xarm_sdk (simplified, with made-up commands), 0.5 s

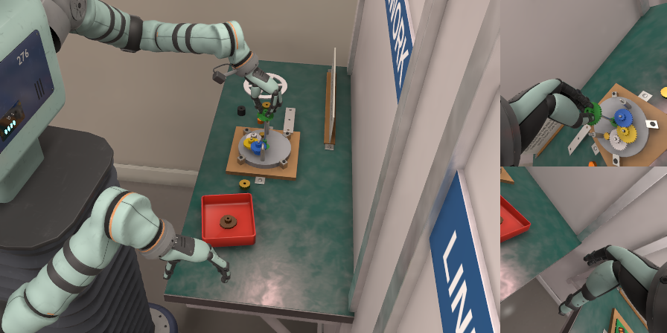R 408 -114 163, 0 0 -100, 96 26 0, 81, tips 13 -10 103, 18 89 104, 3 90 105. L 425 390 144, 0 0 -100, -100 0 0, 5, tips 11 -29 104, 20 -46 106, 5 -48 105. Base. Camera 614 -592 928, -16 70 -70, 97 23 1
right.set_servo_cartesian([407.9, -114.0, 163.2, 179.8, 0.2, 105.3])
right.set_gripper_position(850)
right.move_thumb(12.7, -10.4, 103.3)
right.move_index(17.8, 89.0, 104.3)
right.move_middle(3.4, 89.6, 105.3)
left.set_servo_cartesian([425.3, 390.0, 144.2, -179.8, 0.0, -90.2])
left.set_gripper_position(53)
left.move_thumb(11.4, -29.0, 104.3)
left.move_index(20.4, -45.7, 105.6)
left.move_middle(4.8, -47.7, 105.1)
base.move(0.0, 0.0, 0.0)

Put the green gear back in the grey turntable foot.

right.set_servo_cartesian([407.7, -114.0, 163.2, 179.8, 0.2, 105.3])
right.move_thumb(12.6, -10.3, 103.3)
right.move_middle(3.4, 89.5, 105.3)
left.set_servo_cartesian([426.0, 388.4, 135.3, -179.8, 0.0, -90.2])
left.set_gripper_position(0)
left.move_thumb(13.2, -40.5, 100.7)
left.move_index(18.7, -40.2, 103.2)
left.move_middle(4.8, -42.9, 103.0)
base.move(0.1, -0.1, 0.0)
